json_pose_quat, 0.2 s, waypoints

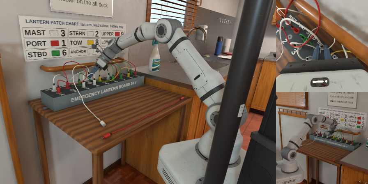R 691 400 110, 14 62 -77, 97 -23 0, 13. Base. Camera -376 521 392, 87 -35 -33, -35 -93 6
{"arm": {"position": [0.691, 0.400, 0.110], "rotation": [0.210, -0.739, -0.584, -0.263], "gripper": 0.013}, "base": [0.000, 0.000, 0.000]}

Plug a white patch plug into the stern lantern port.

{"arm": {"position": [0.688, 0.400, 0.105], "rotation": [0.212, -0.734, -0.590, -0.261], "gripper": 0.006}}
